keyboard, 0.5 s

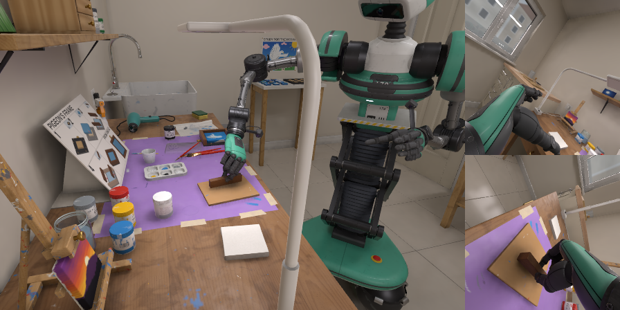R -17 431 796, -47 86 -18, 36 0 -93, 2, tips 15 34 124, 17 58 126, 6 44 67, -10 40 59, -21 38 54. L 405 261 677, -98 12 -18, -13 35 93, 96, tips 15 12 123, 21 -106 124, 4 -106 125, -13 -107 122, -28 -104 102. Base. Camera 1223, 0 41 91, 100 -1 0

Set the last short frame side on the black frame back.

R> a9 r40 w91 k1 e2 x2
